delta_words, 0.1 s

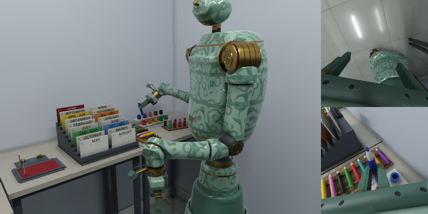R -141 377 1628, -79 57 -22, -29 -4 95, 15. L -23 547 793, 0 100 0, -18 0 98, 110. Base. Camera 1321, 0 23 97, 100 1 0

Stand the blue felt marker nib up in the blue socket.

R left 6 up 2 away 29 tipnear 3 cw 4 tipleft 8 close 14 L right 0 B500500500
